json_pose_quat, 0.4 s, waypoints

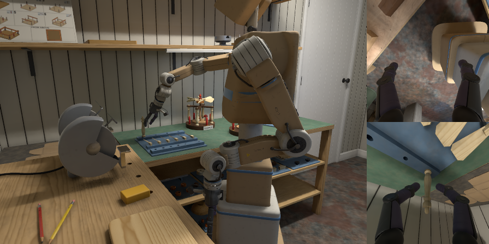R 589 -327 894, 48 -12 -87, 25 97 0, 33, tips 0 -25 146, 0 25 147. L 130 290 705, 0 0 -100, 0 -100 0, 126, tips 0 75 146, 0 -74 147. Base. Camera 55 1040 1263, 22 -95 -24, -98 -22 -1
{"right": {"position": [0.589, -0.327, 0.894], "rotation": [0.257, 0.122, 0.958, -0.032], "gripper": 0.033, "thumb": [0.000, -0.025, 0.146], "index": [0.000, 0.025, 0.147]}, "left": {"position": [0.130, 0.290, 0.705], "rotation": [0.001, -1.000, 0.000, 0.001], "gripper": 0.126, "thumb": [0.000, 0.075, 0.146], "index": [0.000, -0.074, 0.147]}, "base": [0.000, 0.000, 0.000]}

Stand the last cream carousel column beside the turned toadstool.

{"right": {"position": [0.626, -0.336, 0.881], "rotation": [0.257, 0.126, 0.958, -0.033], "thumb": [0.000, -0.026, 0.146], "index": [0.000, 0.026, 0.147]}}
